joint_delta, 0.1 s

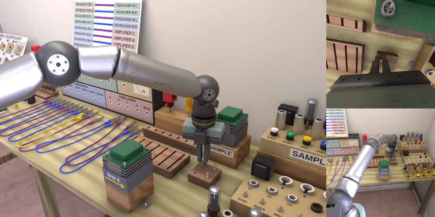R joints 28 67 -14 47 16 66 -55, 644 -385 52, 5 1 -100, 26 -97 0, 8. Torso joints 514. Camera 22 -727 539, 72 56 -41, 61 -79 -3

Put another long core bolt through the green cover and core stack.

R500500500500500500500492
